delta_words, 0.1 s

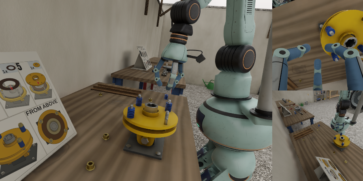R 131 135 585, -8 100 -3, -87 -9 -49, 38, tips 0 -27 146, 23 13 147, -23 14 147. Base. Camera 1145, 3 28 96, 99 -11 0

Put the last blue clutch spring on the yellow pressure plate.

R left 10 up 4 away 60 tipnear 2 cw 10 tipleft 4 open 1t500500500i500500500m500500500
